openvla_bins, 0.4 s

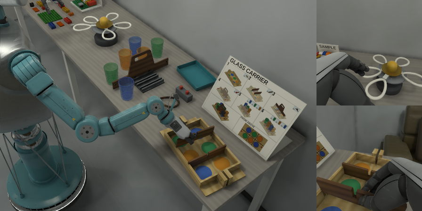R 142 130 1308, 49 37 79, 46 66 -59, 3, tips 15 37 124, 21 55 125, 4 56 124. L -581 -552 1723, 61 72 33, -39 64 -66, 96, tips 15 12 123, 21 -106 124, 4 -106 125. Base. Camera 1086, 1 -72 -70

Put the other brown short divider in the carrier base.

129 130 129 128 128 128 0 128 128 128 128 128 128 128 128 128 128 128 128 128 128 128 255 128 128 128 128 128 128 128 128 128 128 128 128
